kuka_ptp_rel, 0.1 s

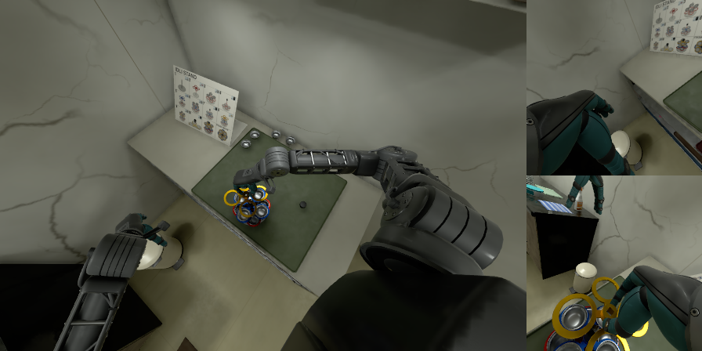R joints 2 56 -25 126 49 -56 19, 417 -194 1030, -8 16 -98, 88 47 0, 13, tips 16 25 124, 17 60 125, 7 45 63, -10 43 56. L joints 49 37 -61 115 28 -87 63, 526 102 1107, 0 0 -100, -100 0 0, 96, tips 15 12 123, 21 -106 124, 4 -106 125, -13 -107 122. Torso joints 529. Base. Camera 201 -48 1673, 29 -35 -89, -76 -65 0

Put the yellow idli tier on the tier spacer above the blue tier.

R: PTP_REL {A1 -1.20, A2 0.37, A3 0.09, A4 0.24, A5 -0.63, A6 0.90, A7 0.19}
R: GRIP(0.0)
